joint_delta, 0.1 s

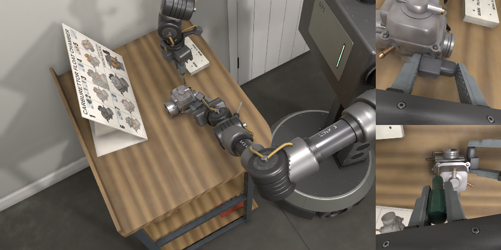R joints 117 17 -118 93 -69 25 140, 557 -164 970, -1 0 -100, -41 91 0, 18. L joints 85 17 -118 100 -6 -10 -94, 523 -86 834, 19 -79 -58, -97 -24 0, 50. Torso joints 671. Base. Camera 623 654 1989, -3 -50 -86, -96 26 -12

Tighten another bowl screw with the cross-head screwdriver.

R516492474508527511237490 L500500500501500497498491
